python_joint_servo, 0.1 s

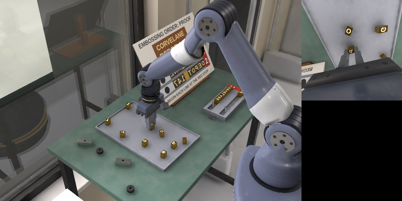R joints 18 49 84 0 47 0, 518 -153 32, 0 0 -100, 32 95 0, 20. Torso joints 551. Base. Camera 212 780 874, 25 -76 -60, -95 -30 -2
arm.servo_j([0.321, 0.858, 1.464, -0.003, 0.813, 0.008])
arm.gripper.move(0.020)
torso.move(0.551)
base.move(0.000, 0.000, 0.000)

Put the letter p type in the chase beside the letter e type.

arm.servo_j([0.322, 0.849, 1.464, -0.003, 0.823, 0.007])
arm.gripper.move(0.016)
